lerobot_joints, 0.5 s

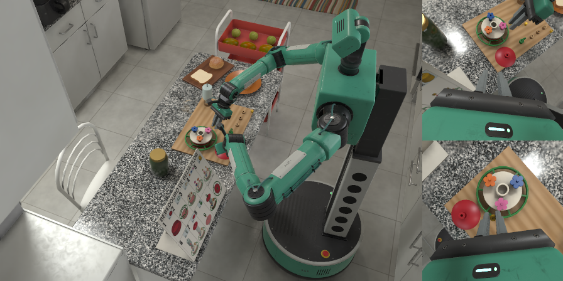R joints 53 29 -73 96 -126 67 11, 607 -35 108, 25 33 -91, 79 -61 0, 14. L joints 79 62 -101 125 -119 43 20, 510 182 200, 35 -45 -82, -79 -62 1, 22. Torso joints 714. Base. Camera 212 1365 1647, 19 -63 -75, -96 -27 -1
{"right_j1.pos": 53.2, "right_j2.pos": 28.5, "right_j3.pos": -72.8, "right_j4.pos": 96.0, "right_j5.pos": -126.4, "right_j6.pos": 66.7, "right_j7.pos": 10.6, "right_grip.pos": 13, "left_j1.pos": 78.7, "left_j2.pos": 61.9, "left_j3.pos": -101.4, "left_j4.pos": 125.2, "left_j5.pos": -118.7, "left_j6.pos": 42.5, "left_j7.pos": 20.3, "left_grip.pos": 20, "t1.pos": 713.8, "forward.pos": 0.0, "left.pos": 0.0, "turn_left.pos": 0.0}

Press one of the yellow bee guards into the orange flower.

{"right_j1.pos": 54.4, "right_j2.pos": 18.3, "right_j3.pos": -72.0, "right_j4.pos": 87.6, "right_j5.pos": -135.4, "right_j6.pos": 70.3, "right_j7.pos": 26.7, "right_grip.pos": 9, "left_j1.pos": 78.7, "left_j2.pos": 61.9, "left_j3.pos": -101.4, "left_j4.pos": 125.3, "left_j5.pos": -118.8, "left_j6.pos": 42.6, "left_j7.pos": 20.4, "left_grip.pos": 20, "t1.pos": 713.8, "forward.pos": -0.1, "left.pos": 0.1, "turn_left.pos": 0.0}
